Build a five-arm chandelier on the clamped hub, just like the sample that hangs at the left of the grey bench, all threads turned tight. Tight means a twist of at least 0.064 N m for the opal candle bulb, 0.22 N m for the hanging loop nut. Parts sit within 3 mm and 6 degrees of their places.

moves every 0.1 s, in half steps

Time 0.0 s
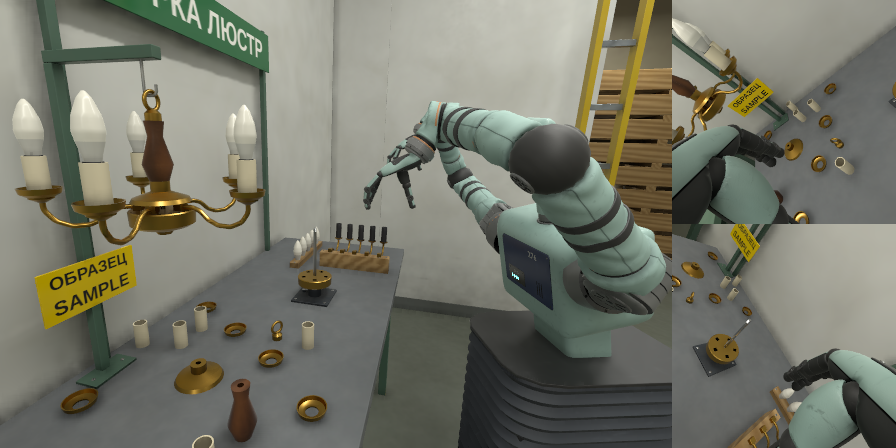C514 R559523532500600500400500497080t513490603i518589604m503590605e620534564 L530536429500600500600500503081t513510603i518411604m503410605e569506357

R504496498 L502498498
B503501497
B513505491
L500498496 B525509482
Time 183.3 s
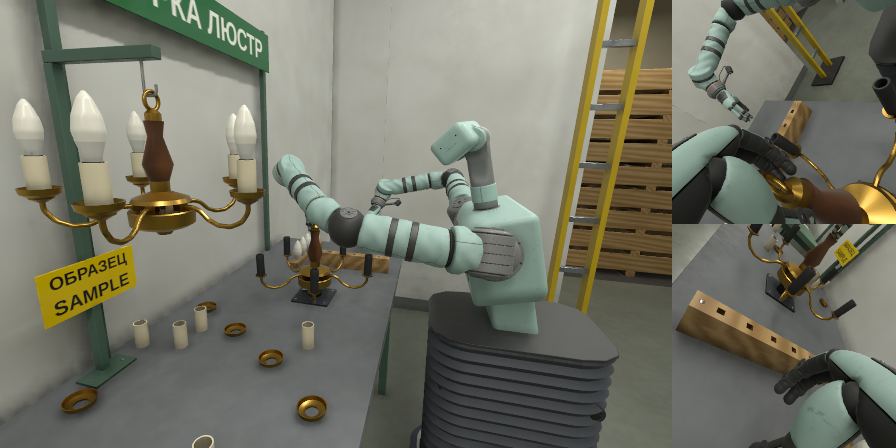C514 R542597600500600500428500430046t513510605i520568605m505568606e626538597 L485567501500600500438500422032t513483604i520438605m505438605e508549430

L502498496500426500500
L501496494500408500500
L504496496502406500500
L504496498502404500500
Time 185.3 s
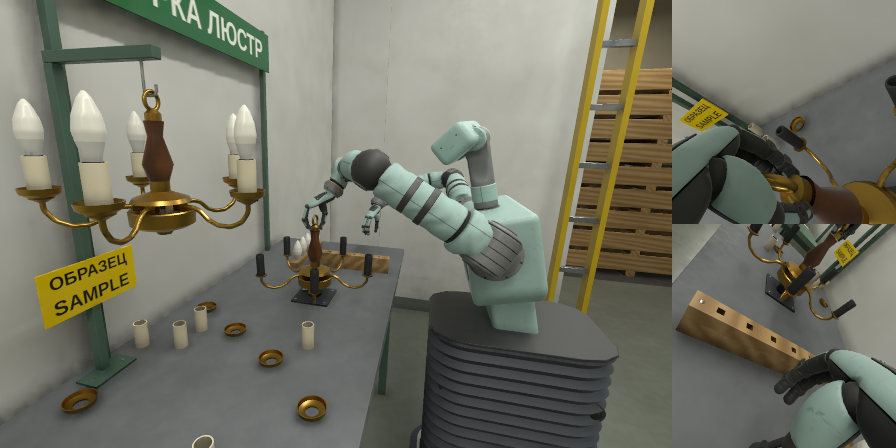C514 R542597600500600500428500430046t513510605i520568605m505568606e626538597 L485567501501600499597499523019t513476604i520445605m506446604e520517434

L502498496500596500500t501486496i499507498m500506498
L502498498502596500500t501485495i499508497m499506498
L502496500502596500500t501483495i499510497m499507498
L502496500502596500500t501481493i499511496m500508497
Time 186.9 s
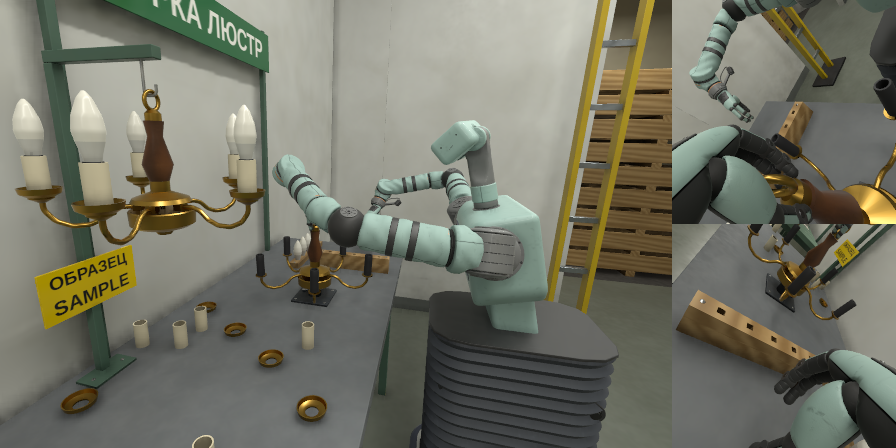C514 R542597600500600500428500430046t513510605i520568605m505568606e626538597 L486567501500600500438500422023t512479604i520442605m505444605e508549430

L502498496498426500500t500502500i500496500m500495500
L501498494500408500500t501502499i500498500m500496500
L502498496500404500500i500499500m500498500
L502496498500404500500t500502500i500499500m500499500
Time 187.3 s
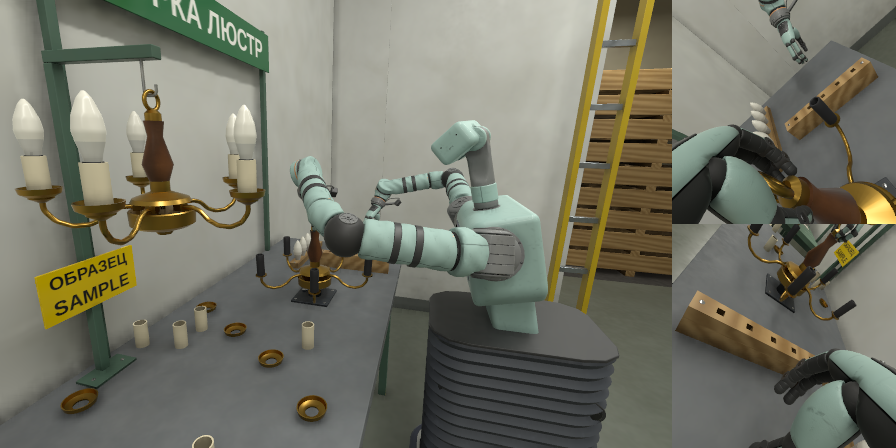C514 R542597599500600500428500430046t513510605i520568605m505568606e626538597 L485568501500600499501499400028t513481603i520440605m505440605e506549415

L502496498500404502500t500502501
L502498498500404502500t500502501m500499500e506462485
L502496498502406500500
L502496498502406500500
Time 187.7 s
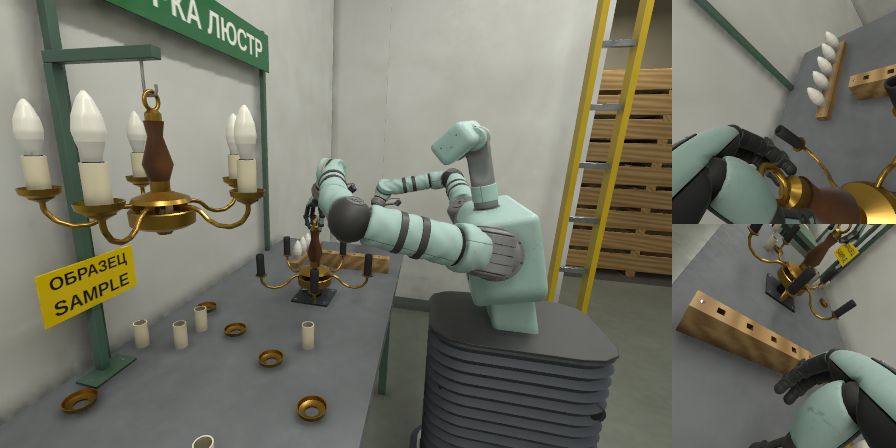C514 R542597600500600500428500430046t513510605i520568605m505568606e626538597 L485568501501600499567499426031t512483604i520439605m505439605e508540410

L502496496500406502500
L502496498500406502500
L502496500500404500500
L502496498500404500500
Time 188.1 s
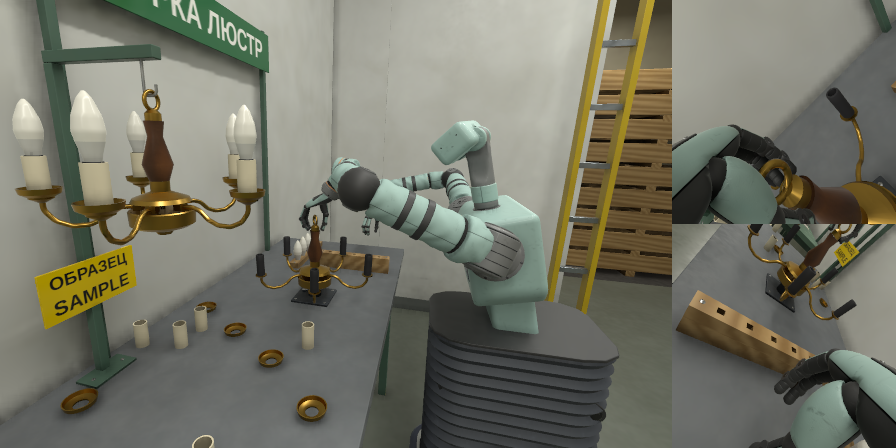C514 R542597600500600500428500430046t513510605i520568605m505568606e626538597 L485568501501600500599499488031t512483604i520439605m505439605e513526420

L504496498498406500500t500498500i500501500m501501500
L502496496498406500500t500495500i500504500m501504500
L502494498498408502500
L504494498498440502500t500495500i500504500m500504500
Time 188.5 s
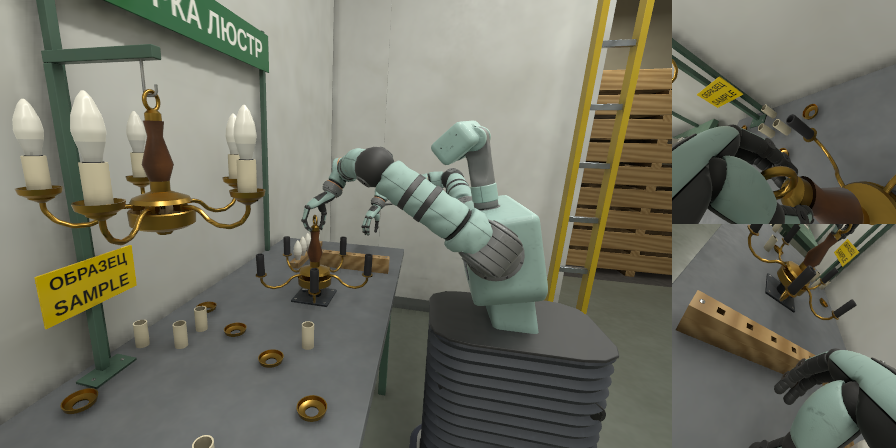C514 R542597600500600500428500430046t513510605i520568605m505568606e626538597 L485567501500600500585500553024t512479604i520442605m506442605e523516439

Lt500501500i500504500m500504500
Li500504500m500504500
L502496496500500500500t501494499i500501500m500501500
Lt501488498i499503499m499502499
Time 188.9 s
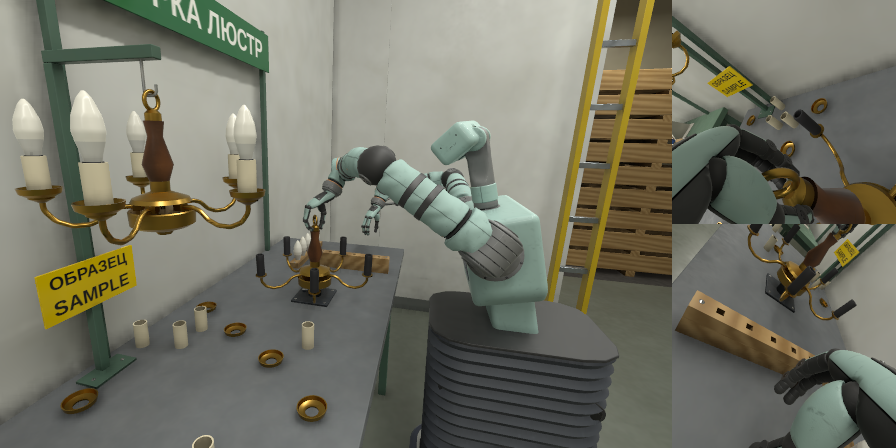C514 R542597599500600500428500430046t513510605i520568605m505568606e626538597 L485567501500600500583500556021t513479604i520445605m506445605e524515442

L504496500500504500500
L502498498500536500500t501489497i499505498m500504498
L502498496502574498500t501489497i499508498m500506498
L501498494502590498500t501487496i499509498m500508497
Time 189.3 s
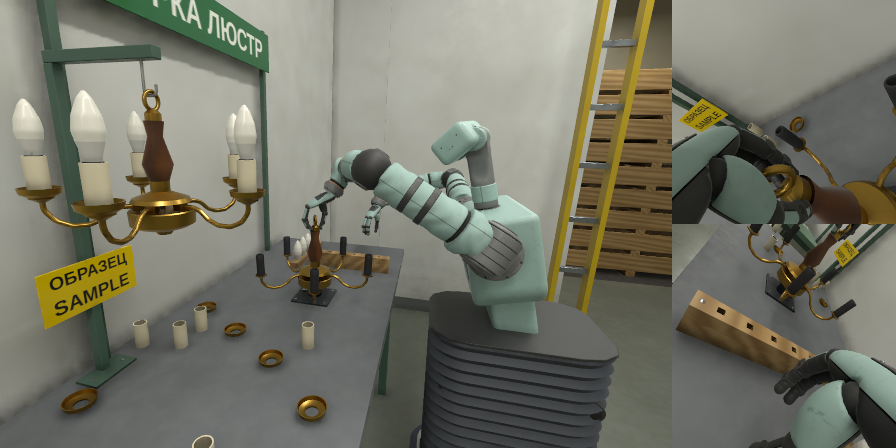C514 R542597600500600500428500430046t513510605i520568605m505568606e626538597 L486567501501600500597499523019t514476604i520444605m505445605e520517434

L502496496500594500500t500485495m500509497
L502496498500596500500t499482494i499510497
L502496498502596500500t499480493i499511496m500509496
L502496496502596500500t500479493m499510496
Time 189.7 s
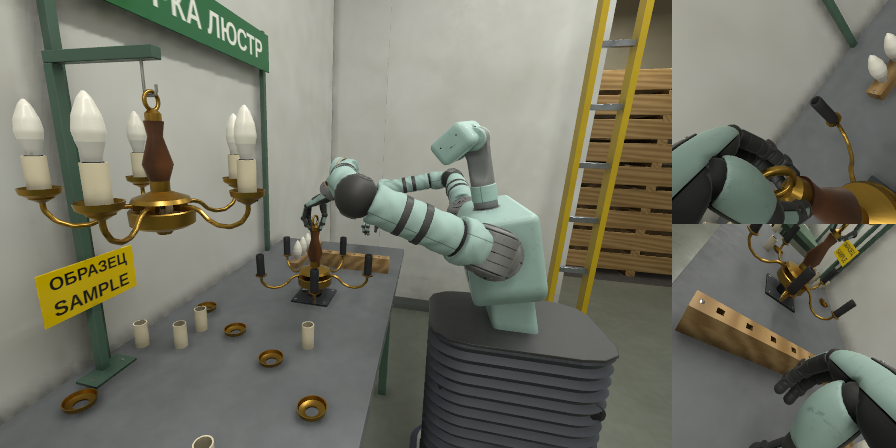C514 R542597600500600500428500430046t513510605i520568605m505568606e626538597 L485567501500600499588500453017t513476604i520446605m505445605e511529417

L502496496502596500500
L502496496502594498500i498510497
L502496496500594498500
L502498498500596500500t500481493
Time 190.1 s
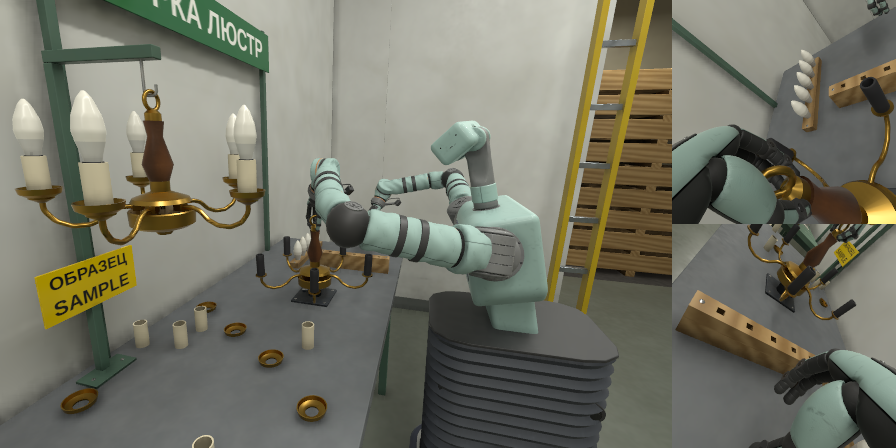C514 R542597600500600500428500430046t513510605i520568605m505568606e626538597 L485567501500600499535499406017t514475604i520445605m504445605e507543410

L502498498502596500500t499483494i498510497
L502496498502596498500
L502496498500596498500t499487496i499507498m500507497
L504498498500594500500t500495498i500503499m500503499
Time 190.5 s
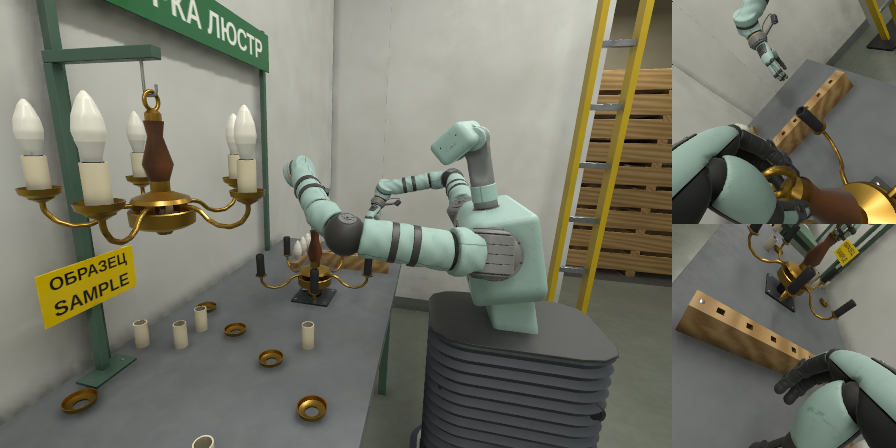C514 R542597600500600500428500430046t513510605i520568605m505568606e626538597 L485567501500600500464500407018t513476604i520445605m504445605e506550418

L504498498500590500500t501500500i500499500m500499500
L504496498500560500500t500501500
L504496498500518500500t500501500i500498500m500498500
L504498496498464500500t499501500i500497500m500497500
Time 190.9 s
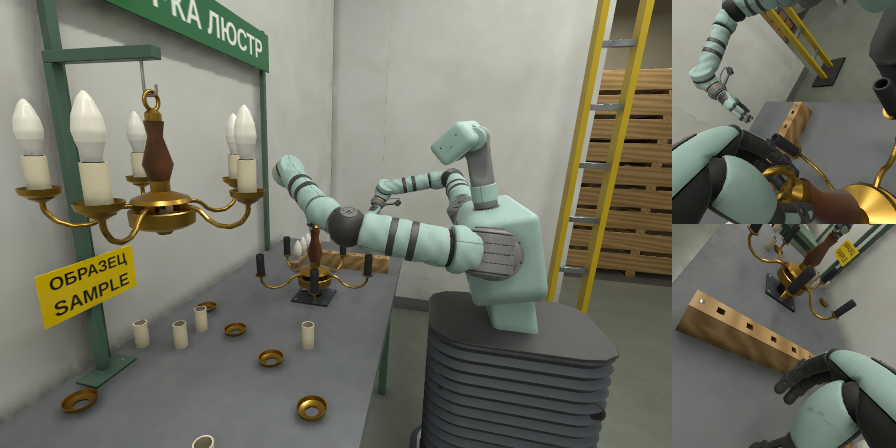C514 R542597600500600500428500430046t513510605i520568605m505568606e626538597 L485567501500600500438500422023t514479605i520444605m504444605e508549430

L502498496498422500500t499505500i500495500m500495500
L502496496500404502500m501496500
L502496496500400502500
L504498498502400500500
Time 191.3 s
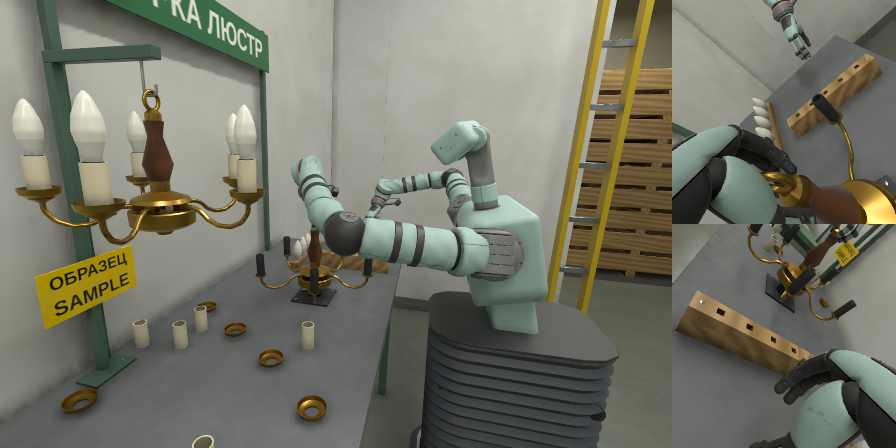C514 R542597599500600500428500430046t513510605i520568605m505568606e626538597 L485568501500600498504499400031t513483605i520439605m505439605e506548414

L504496500502400500500i500499500
L502496498502400500500m500499500e509454489
L502496498502400500500
L502496498502400502500
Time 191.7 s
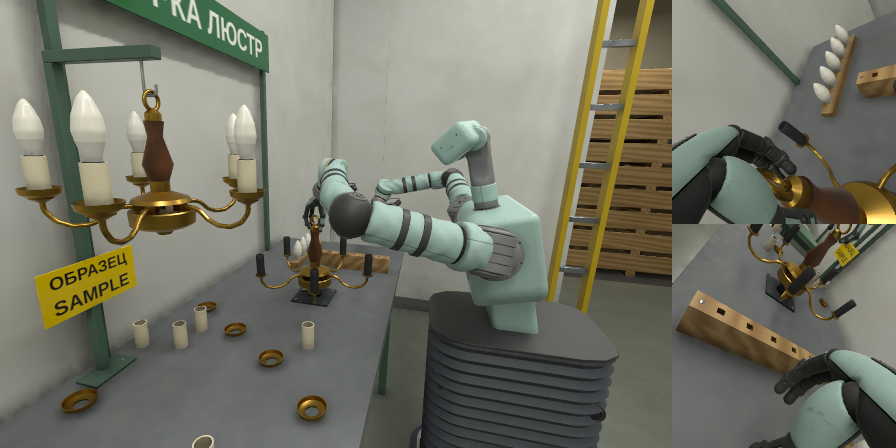C514 R542597600500600500428500430046t513510605i520568605m505568606e626538597 L485568501501600500572499431032t513483605i520438605m505438605e508538410

L502496498500400502500
L502496498500400500500
L502496498500400500500
L502496498498400500500
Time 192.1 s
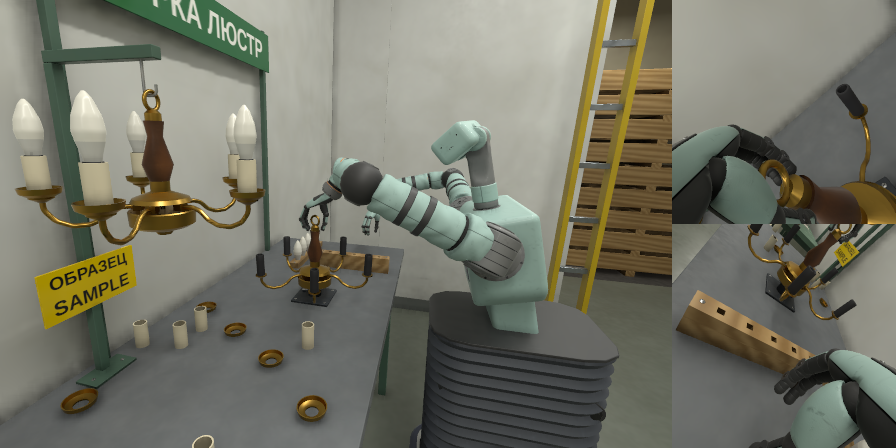C514 R542597600500600500428500430046t513510605i520568605m505568606e626538597 L485568501501600501600499499032t513483605i520438605m505438605e514523423

L502496498498400500500t500497500i500501500m500502500
L504496498498400500500t500494500i500504500m500504500
L504494498498406502500m500504500
L504494498498440502500t500495500i500504500m500504500
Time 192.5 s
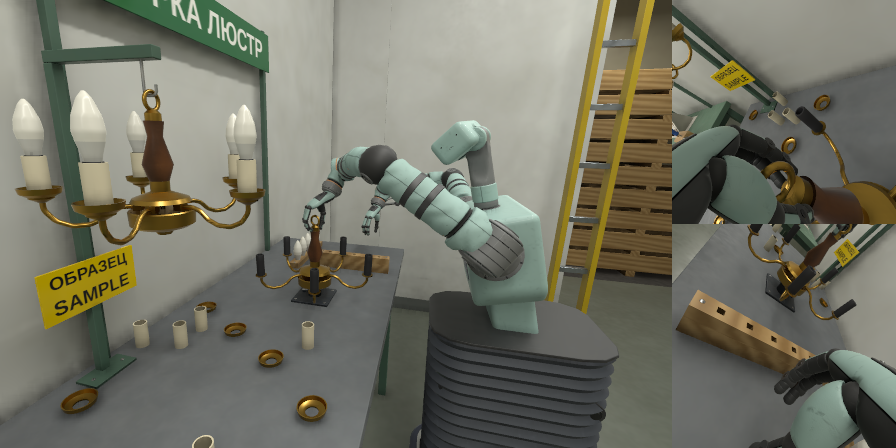C514 R542597600500600500428500430046t513510605i520568605m505568606e626538597 L485567501500600500577500564024t513479605i520442605m505442605e525515443

L504494498500482500500t500499500i500504500m500504500
L502498496500534500500t500498499i499500500m501500500
L502498496500576500500t500491497i499502499m500502499
L502498496500596500500t501483494i499506498m500506497
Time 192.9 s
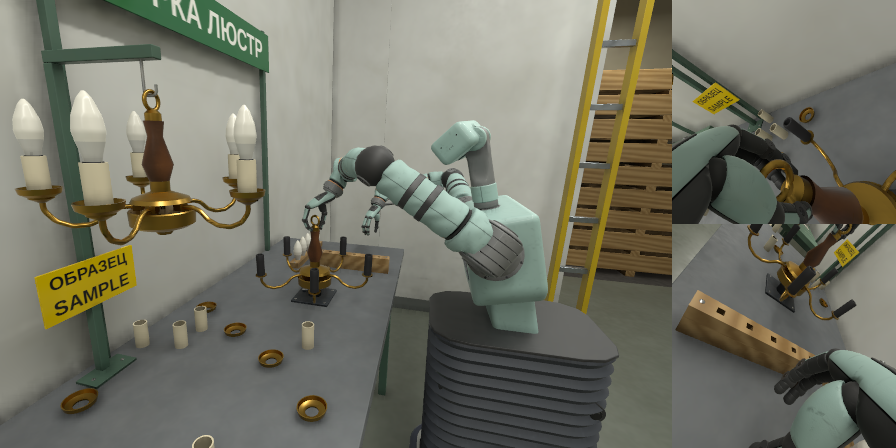C514 R542597600500600500428500430046t513510605i520568605m505568606e626538597 L486568501500600500594500535020t514476604i520443605m505444605e523515438

L502496496500600500500t502479492i499510497m499509496e442554408
L502496496500600500500t500480493
L500496496502600498500i499510498m500509497
L500496496502600498500
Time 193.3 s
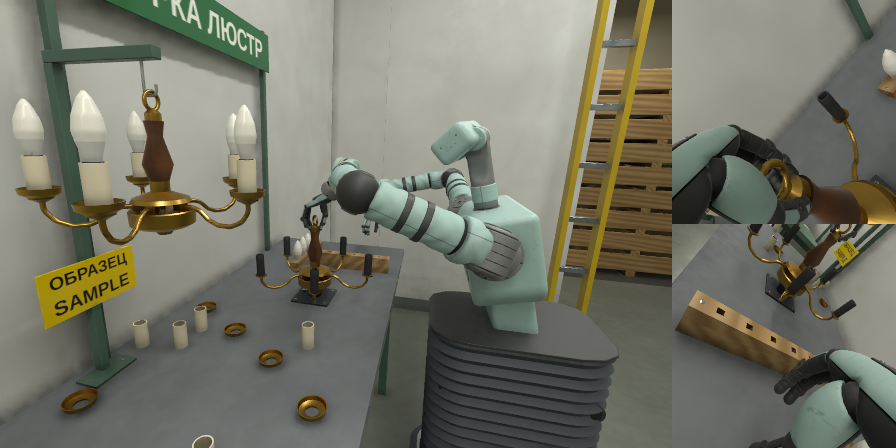C514 R542597599500600500428500430046t513510605i520568605m505568606e626538597 L486568501500600499592499461017t515474604i520444605m505445604e512527419

L502496496502602500500t498481493
L502496498500602500500
L502496498500600500500t497483494m500508497
L502496498502600498500
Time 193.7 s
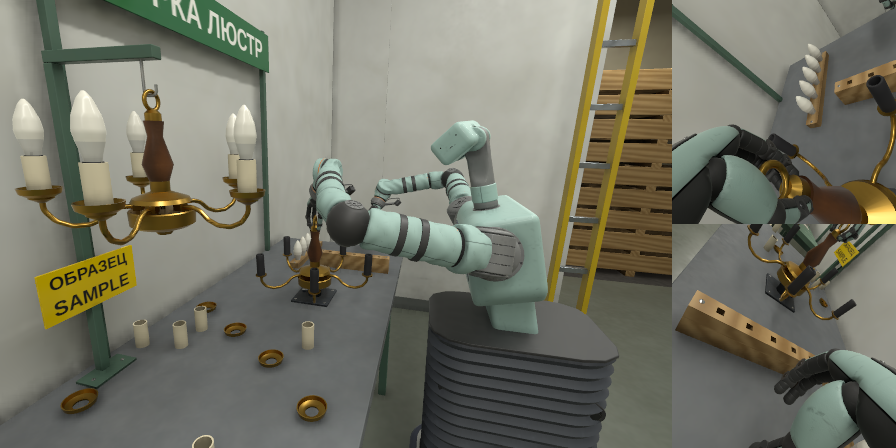C514 R542597600500600500428500430046t513510605i520568605m505568606e626538597 L485568501499600499540499408017t517474604i520444605m505445605e507542410

L502496498502600498500t495485495i499508497m500507497
L502496498502600498500t494486495
L502496498500602500500t496489497i499506498m501505498
L502496498500602500500t498496499i500502500m500502500
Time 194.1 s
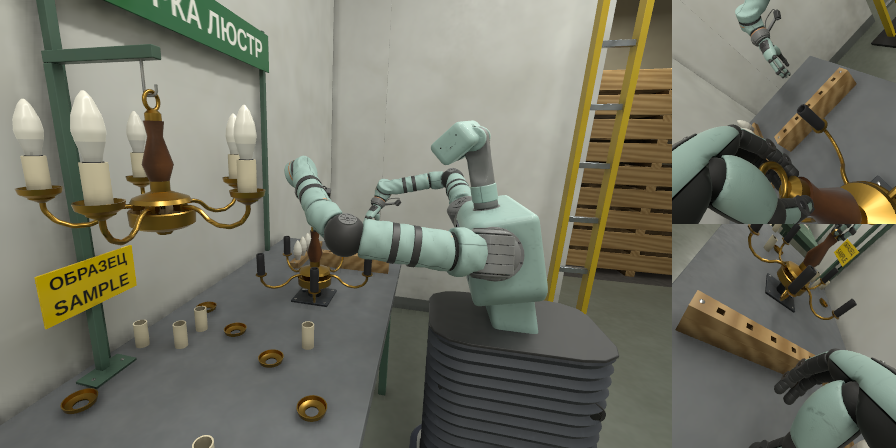C514 R542597600500600500428500430046t513510605i520568605m505568606e626538597 L485568501499600500466499406018t517475604i520444605m504444605e506550418

L502496498500596500500t499500500i500500501m501500500
L504496500500564500500t500501500i500499501m500499500
Lt500502500i500498500m500499500
Lt500502500i500497500m500497500
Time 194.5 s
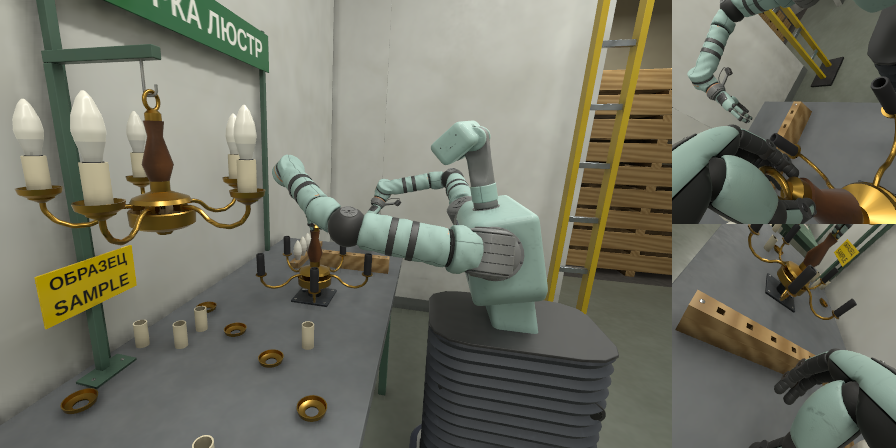C514 R542597600500600500428500430046t513510605i520568605m505568606e626538597 L485567501500600500434500425022t517477604i520443606m504443605e508549430

Lt499505500i500495500m500495500
L502496496t497512500i500490500m500490500
L502492498500500500500t497510500
L504484498t497507500m501494500
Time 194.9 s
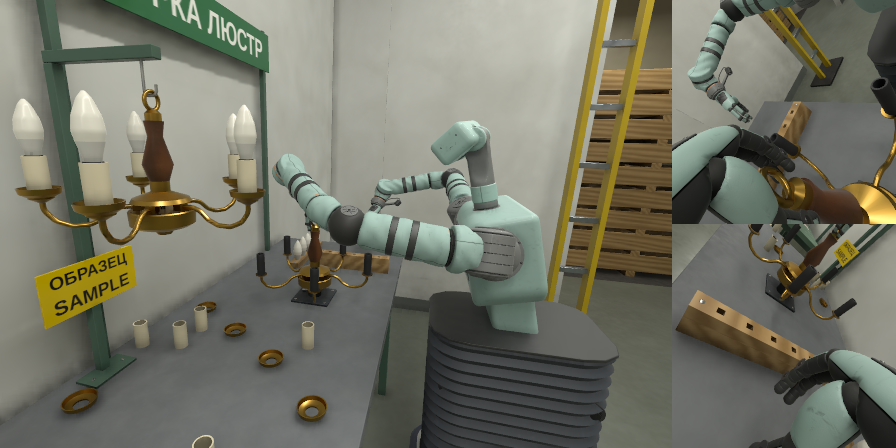C514 R542597600500600500428500430046t513510605i520568605m505568606e626538597 L485566501500600500434500425041t515487604i520433606m505434605e508548430

L504476496
L504482496
Lt499501500
hold
hold
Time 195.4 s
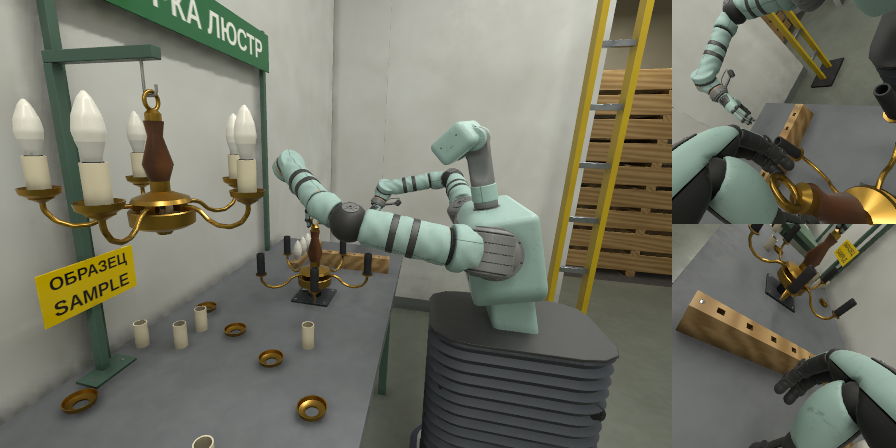C514 R542597600500600500428500430046t513510605i520568605m505568606e626538597 L485564501500600500434500425044t513489604i520432606m506432605e508546431

L502486496
L502478496
L504484498
hold
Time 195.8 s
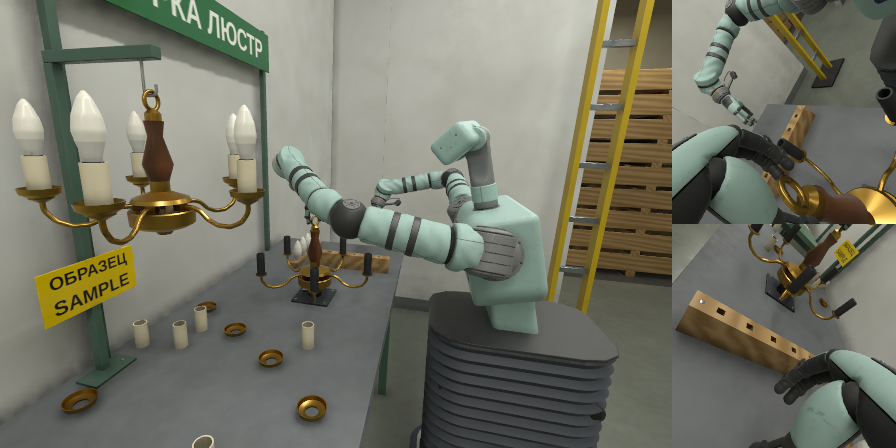C514 R542597600500600500428500430046t513510605i520568605m505568606e626538597 L485561501500600500434500425044t513489604i520432606m506432605e509545432

hold
hold
L500496496e503508512
L500498496500494500500e501516508
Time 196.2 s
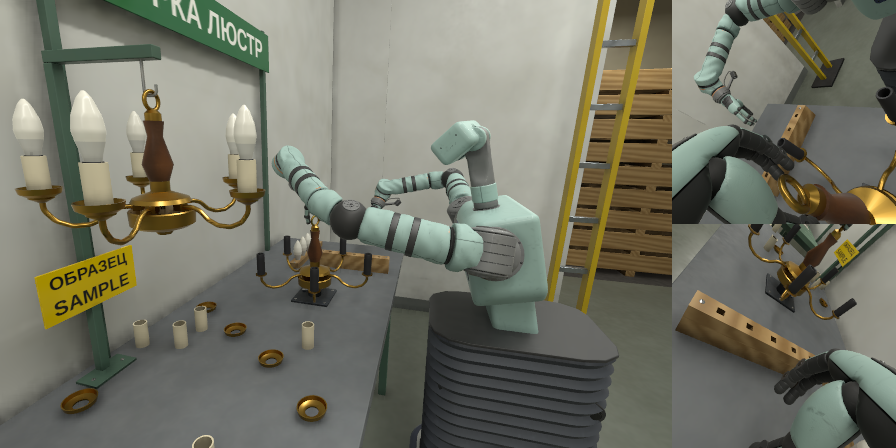C514 R542597600500600500428500430046t513510605i520568605m505568606e626538597 L485561501500600500434500424044t513489604i520432606m506432605e509545432

L502498498500460498500e491528473
L502496496500424500500
L501496494500408500500
L504498496502406500500
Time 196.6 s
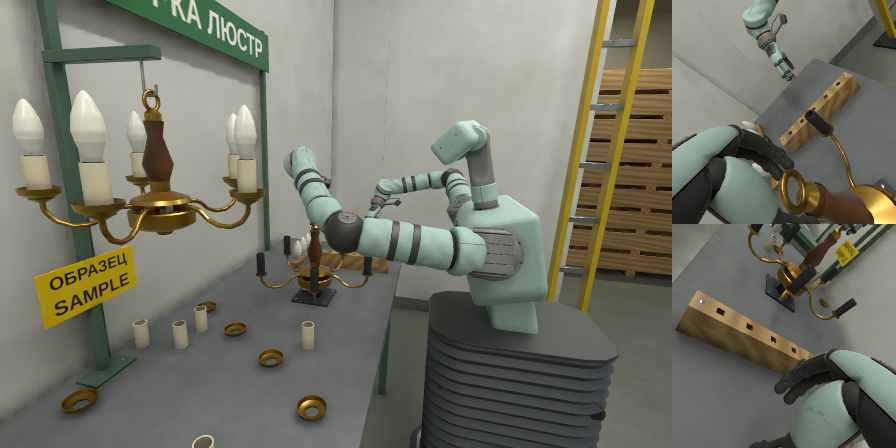C514 R542597599500600500428500430046t513510605i520568605m505568606e626538597 L485562501500600499485499401044t513489604i520432606m506432605e506550421

L504498498502406500500
L502496498502406500500
L502496500502406500500
L500496498502412502500
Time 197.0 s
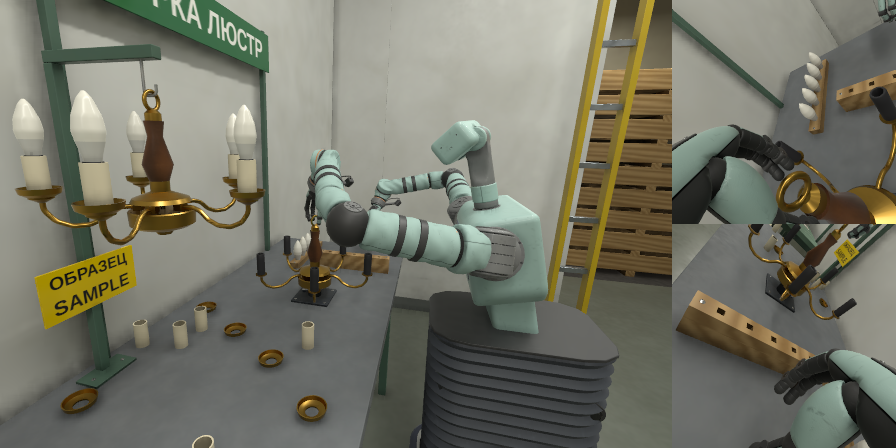C514 R542597600500600500428500430046t513510605i520568605m505568606e626538597 L485562501500600500553500415044t513489604i520432606m506432605e507543412

L488496499502446502500
L474498501500482500500
L476500504
L485498508
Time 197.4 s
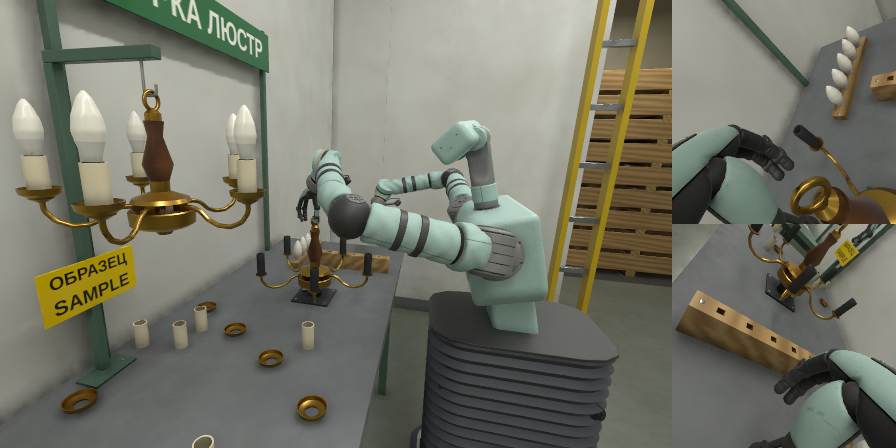C514 R542597600500600500428500430046t513510605i520568605m505568606e625538597 L480562502500600499566499425044t513489604i520432606m506432605e508539414

L491496507
L496496504502502500500
L501496506502516500500
L501496506500530502500t500497500
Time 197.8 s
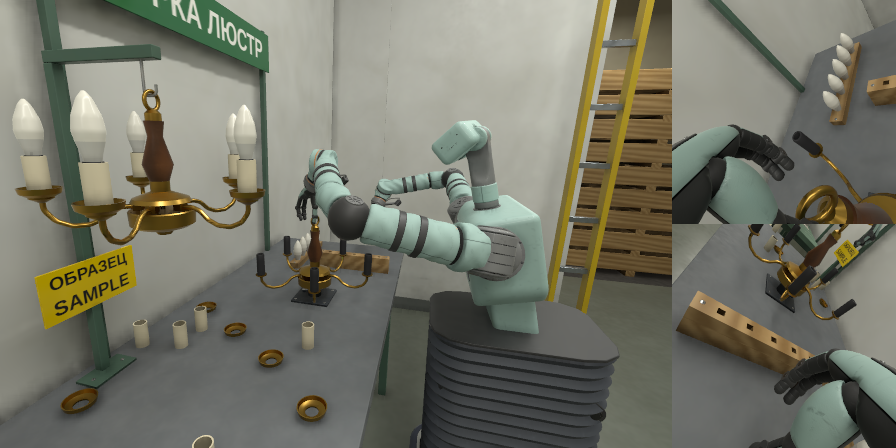C514 R542597599500600500428500430046t513510605i520568605m505568606e626538597 L479562504500600500559500420048t513493604i520432606m506432605e507541416

L503498506500536502500
L505498508500536500500t499494500
L505498508500536500500t498492500
L505498508502536500500t498490500
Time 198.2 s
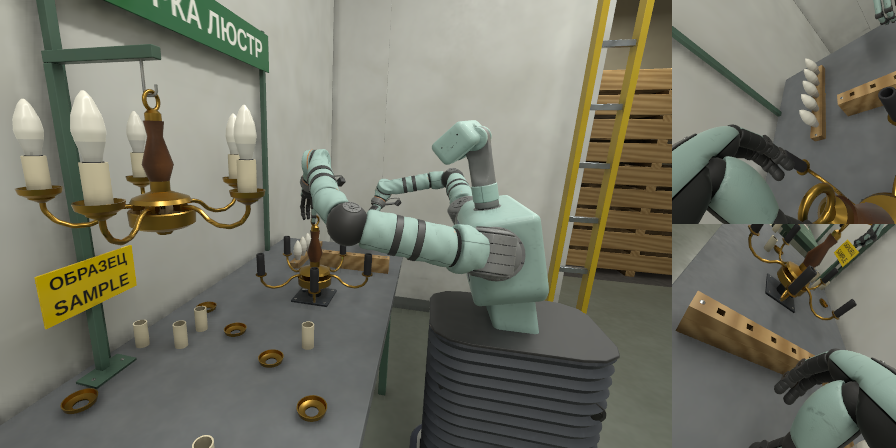C514 R542597599500600500428500430046t513510605i520568605m505568606e625538597 L480562505500600500536500407051t514496605i520432606m506432605e507544418

L505498508502538500500t498488500
L505498508500536500500t497486499
L503500506500522500500t496484499
Lt495482499
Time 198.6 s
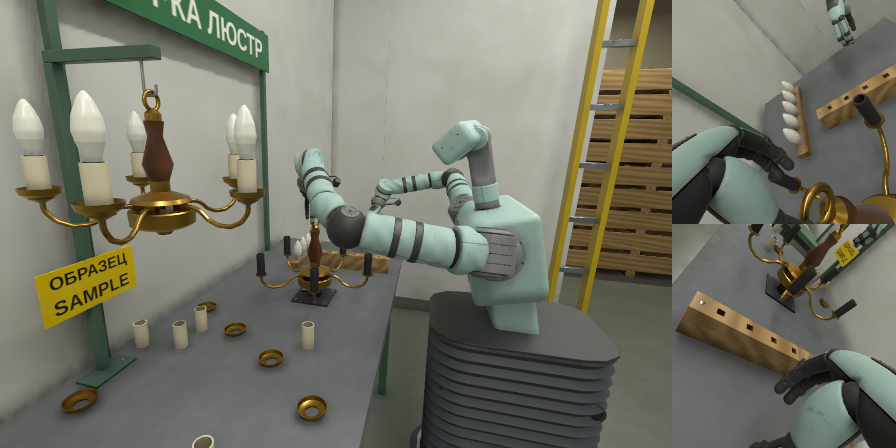C514 R542597599500600500428500430046t513510605i520568605m505568606e625538597 L481562506500600500517500401052t516497605i520432606m506432605e507547421

Lt494481498
Lt494480498
Lt494479498
Lt495479497
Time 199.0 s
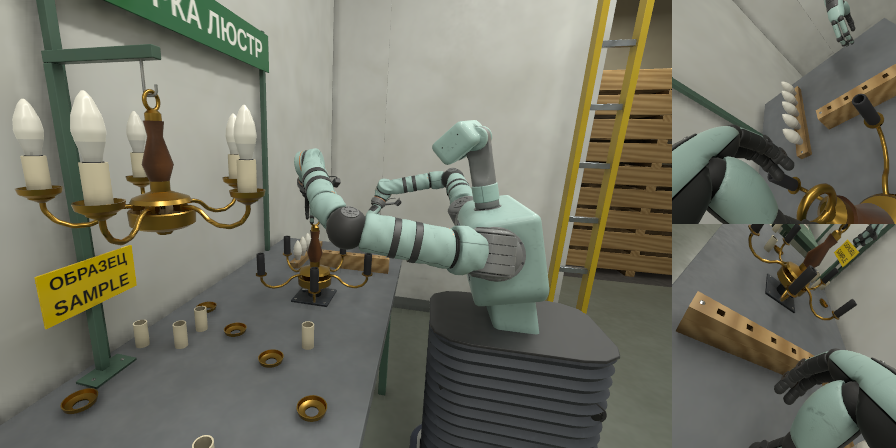C514 R542597599500600500428500430046t513510605i520568605m505568606e625538597 L481562506500600500516500401049t513493604i520432606m506432605e507547421

Lt496479497
Lt496479497
L500498504500502500500t497479497
L503498506500508500500
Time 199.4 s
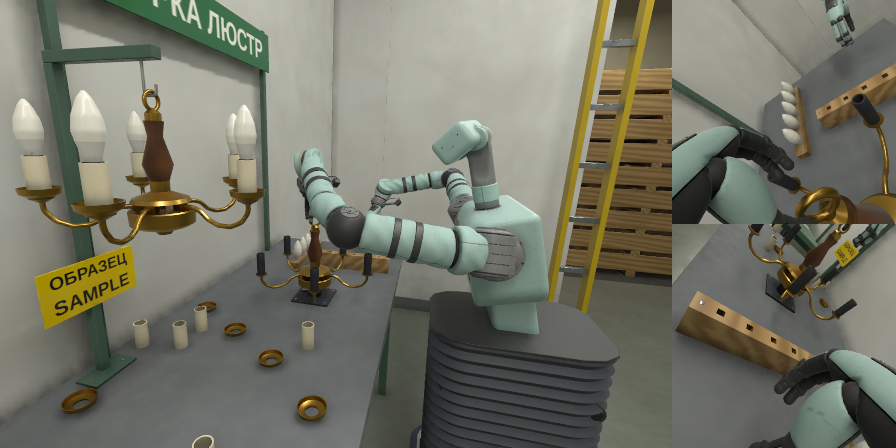C514 R542597599500600500428500430046t513510605i520568605m505568606e625538597 L481562506500600500515500401045t511489604i520432606m506432605e507547421

L503496510500512500500
L505498510500516500500
L505498510500516500500t499481497
L507496511500516500500
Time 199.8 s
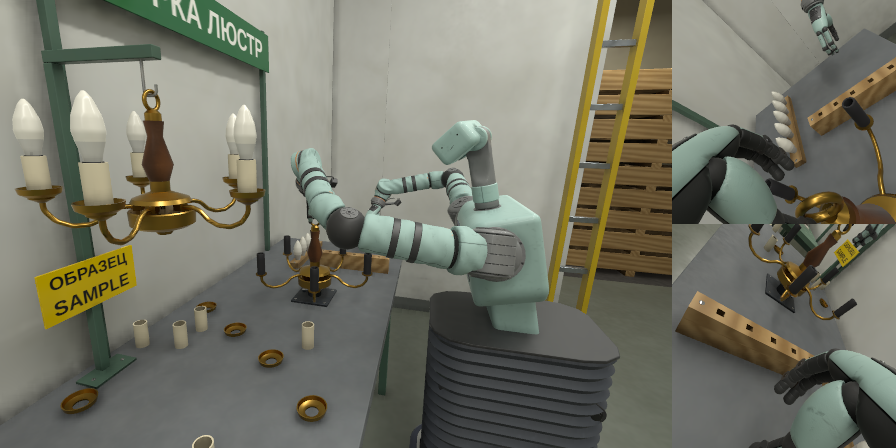C514 R542597599500600500428501430046t513510605i520568605m505568606e625538597 L482562507500600500505500400044t511489604i520432606m506432605e507548423

L507496511500516500500
L505498510500512500500t500481497
L505498508
hold
Lt501481497
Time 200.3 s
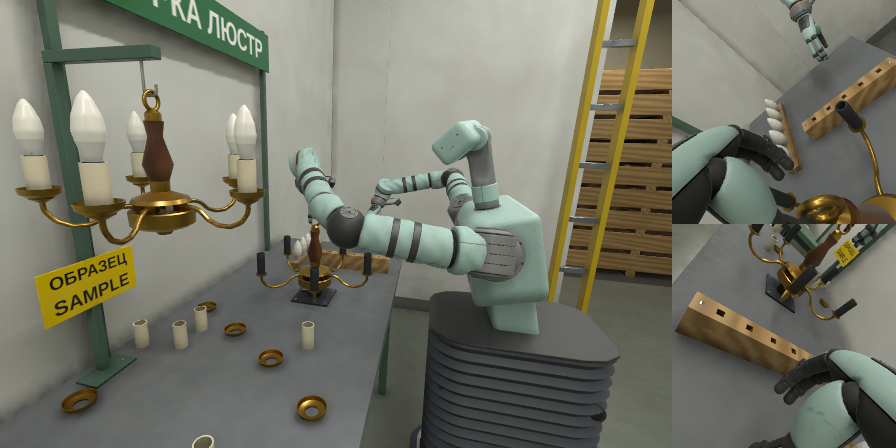C514 R542597599500600500428501430046t513510605i520568605m505568606e625538597 L482562508500600500498500400044t511489604i520432606m506432605e507548425

hold
L509496507500514500500
L515496508500528500500t501481497
L517498508502532500500
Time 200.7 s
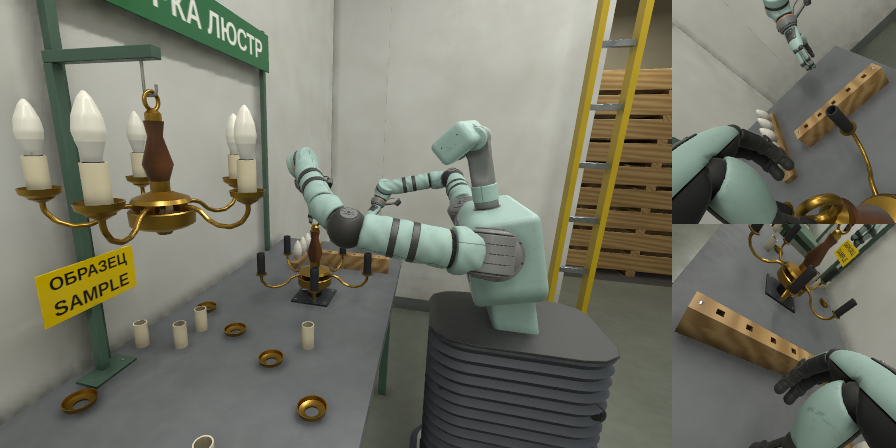C514 R542597599500600500428501430046t513510605i520568605m505568606e625538597 L483562508500600500485500401045t511489604i520432606m506432605e507548426

L517498508500534500500
L517496510500534498500t502480497
L517496510500534498500t502480497
L519496510500536500500
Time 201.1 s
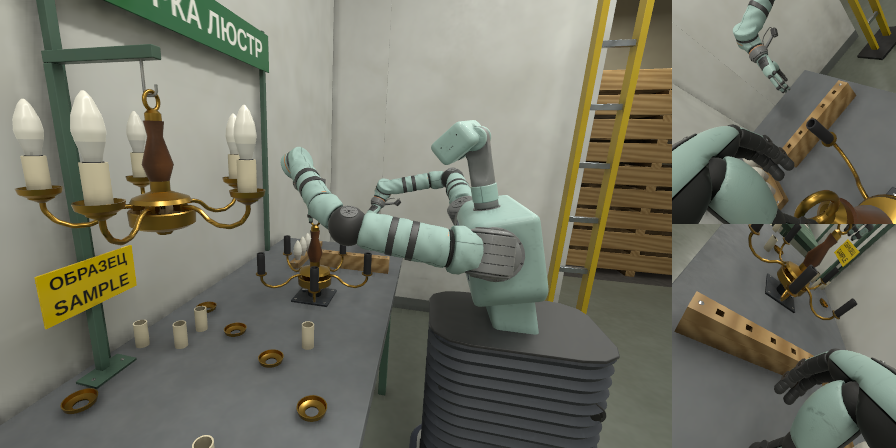C514 R542597599500600501428501430046t513510605i520568605m505568606e626538597 L485562508500600500461500408046t512491605i520432606m506432605e508548431

L519496508500536500500t502479497
L521496508500534500500
L519498506500532500500t498479496
L515496508500522500500
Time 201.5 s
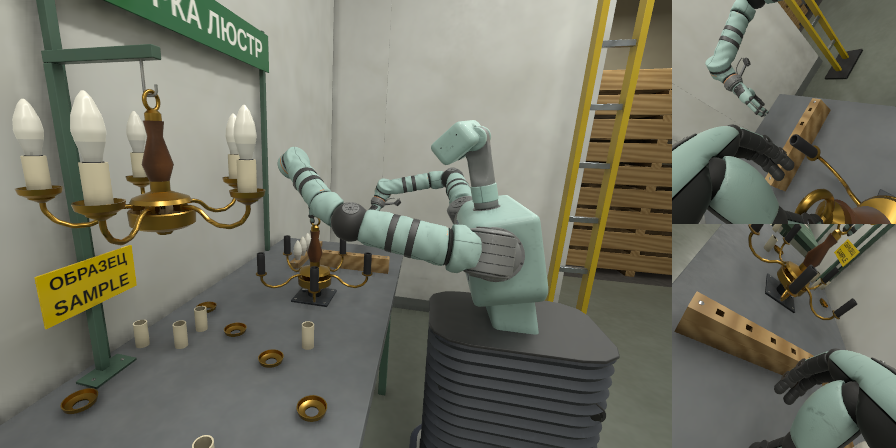C514 R542597599500600501428501430046t513510605i520568605m505568606e626538597 L487562507500600500441500419044t516489604i520432606m506432605e510547437

L511496509500510500500t497479496
Lt496480497
Lt495480497
Lt494480497
L507496505
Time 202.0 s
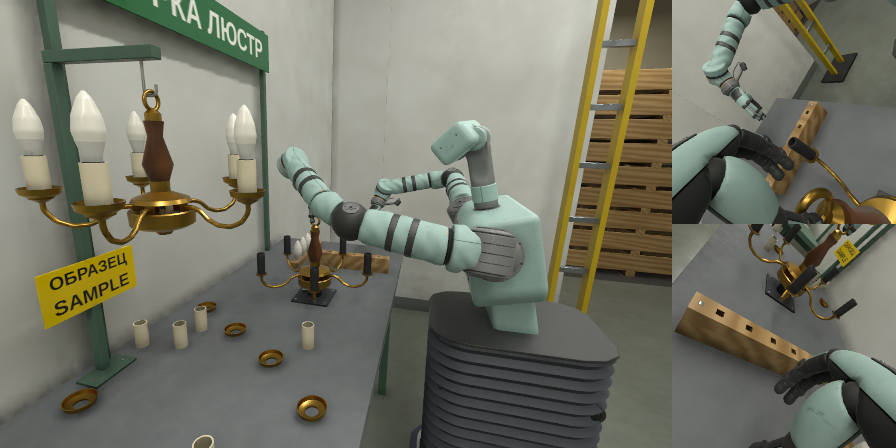C514 R542596599500600501428501430046t513510605i520568605m505568606e626538597 L487562507500600500439501420044t516488604i520432606m506432605e510547437

L500496500t493480497
L497496494t493481497
L497496492t492484497
Lt491488497
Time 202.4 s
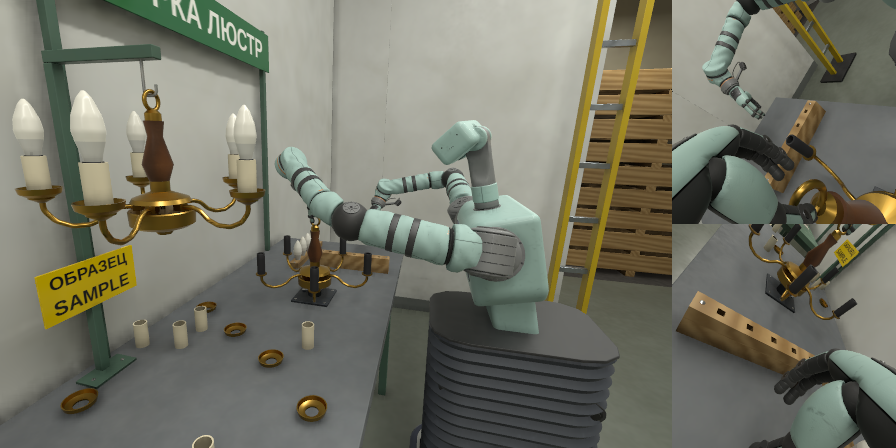C514 R542597599500600500428500430046t513510605i520568605m505568606e626538597 L486562505500600500439500421035t516480604i520432606m506432605e510547436

L502496504t491491497
L507496509t490493498
L509496511t490495498
L509496513t489495498
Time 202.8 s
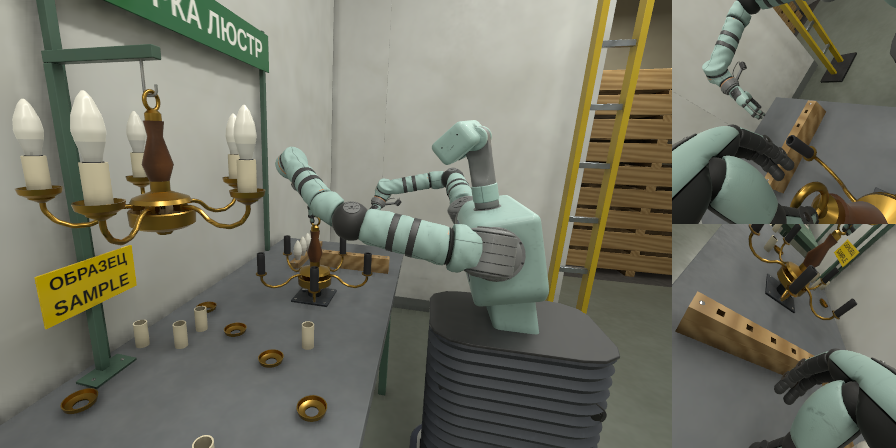C514 R542597599500600500428501430046t513510605i520568605m505568606e625538597 L486562506500600500439500420039t515484605i520432606m506432605e510547437

L510496515t489495498
L510496517t489494498
L510496517t488493498
L508496515
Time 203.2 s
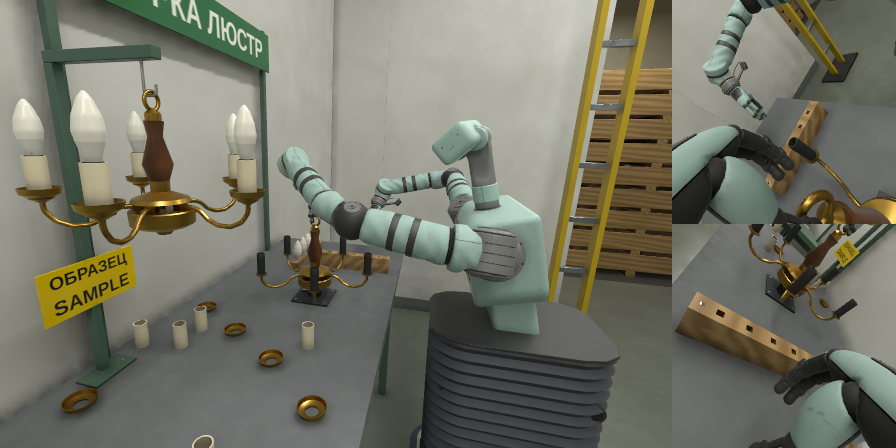C514 R542596599500600501428501430046t513510605i520568605m505568606e625538597 L487562508501600500440501420047t515492605i520432606m506432605e510547438

L507496513t488488497
L509496513t487486497
L509496513t487484497
L507496513t487482497
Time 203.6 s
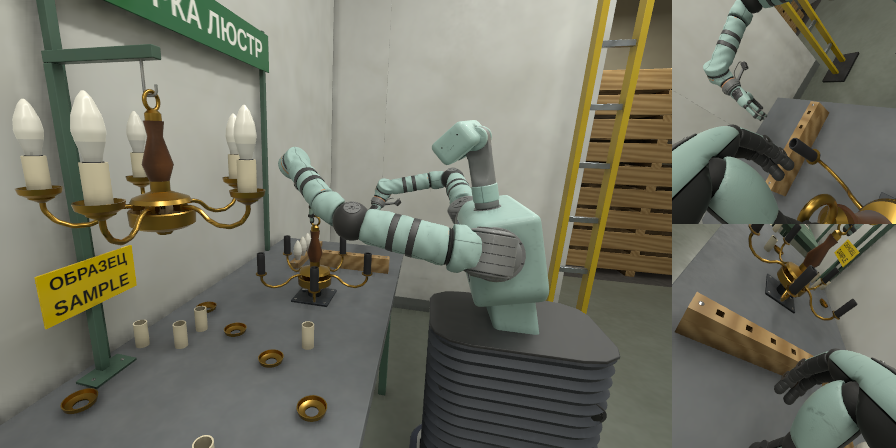C514 R542596599500600501428501430046t513510605i520568605m505568606e625538597 L488562508500600500440501420050t515495604i520432606m506432605e510547438

Lt487480497
Lt486479497
Lt486478497
Lt486477497
L506496515t486476496
L504496520t486475496
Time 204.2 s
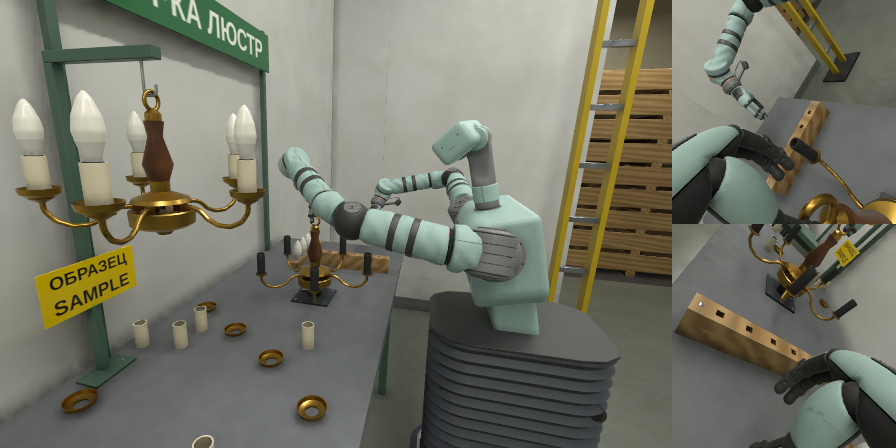C514 R542596598500600501428501430046t513510605i520568605m505568606e625538597 L488562508501600501440501420049t515494604i520432606m506432605e511547439

L504496524t485474495
L506496523t484473495
L509496525t483472494
L509496527t482470494
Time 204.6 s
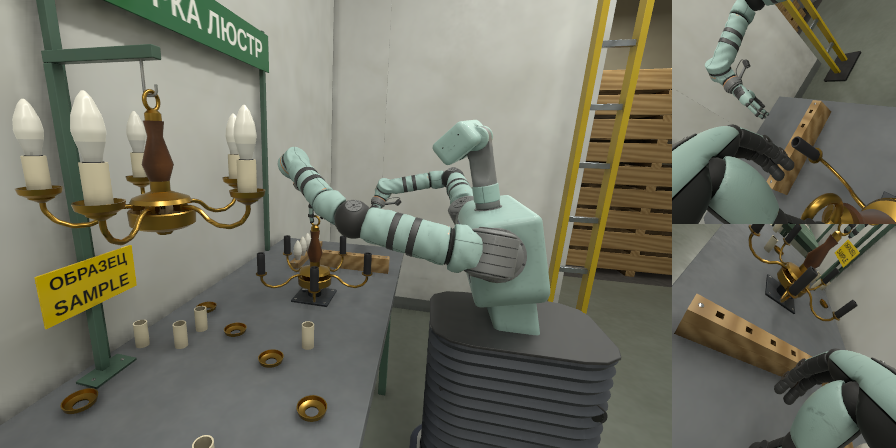C514 R542596598500600501428501430046t513510605i520568605m505568606e625538597 L487562509501600501441501419051t517496604i520432606m506432605e511546440

Lt482468493
L510496523t481466493
Lt481465492
Lt481463492
Lt481462491
Lt481461491
Lt482461490
hold
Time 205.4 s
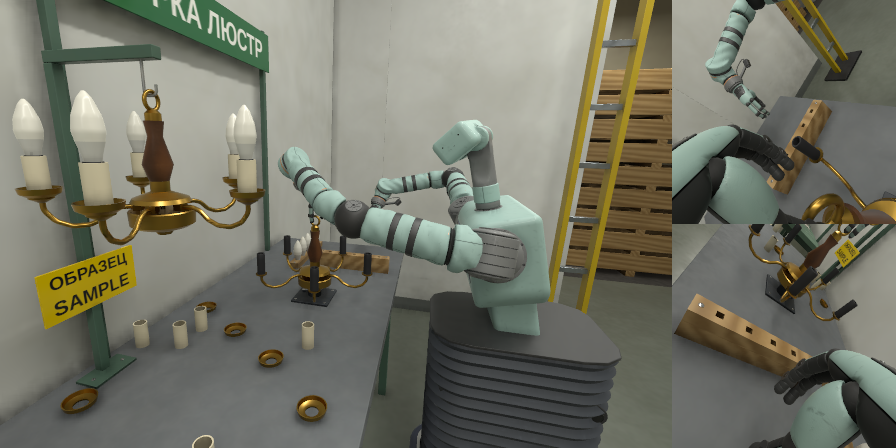C514 R542596598500600501428501430046t513510605i520568605m505568606e625538597 L487562509500600501441501419052t517496604i520432606m506432605e512546441

L508496517t482460490
L503496512t482460490
L501496506
L498496500t482467490i500497499m500497500
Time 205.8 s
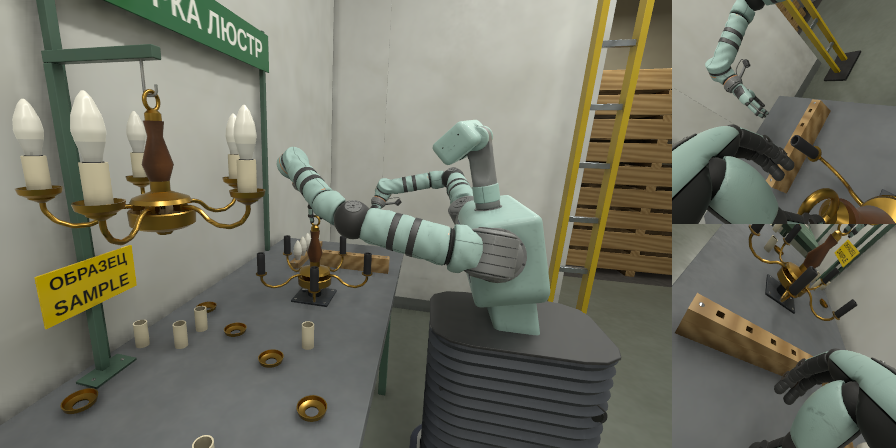C514 R542596599500600501428501430046t513510605i520568605m505568606e625538597 L486562508500600501441501419044t517489605i520432606m506432605e511546439

L496496496i500497499
L495496492498502500500t483475491i500498500
L497494486498488500500t483480492
L500494482500474500500t484486493
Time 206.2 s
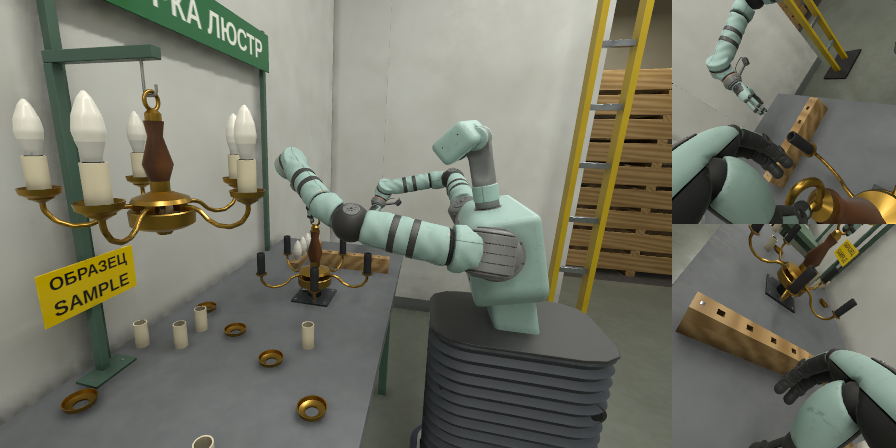C514 R542597599500600500428500430046t513510605i520568605m505568606e625538598 L485562504500600500444500417033t512475602i520429605m506430605e509548434

L502494480500468500500t485492495
L500492482500470500500t488498497
L501492490500482500500t493504500
L504496496500494500500t499509502
